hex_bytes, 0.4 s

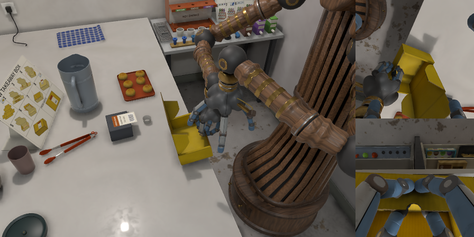R 125 1005 953, -8 100 -2, -51 -6 -86, 8, tips 0 -14 177, 13 0 177, -1 14 178, -13 0 178. L 152 754 751, -2 100 5, -10 5 -99, 195, tips 0 110 179, 110 0 179, 0 -110 179, -110 0 179. Base. Camera 1836, 0 69 72, 100 0 0

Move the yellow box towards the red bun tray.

8058037FF800800800FFF8008008008008008008008008008008008008018038008008008000008008008008008008008008008008008008008AB25B7FC
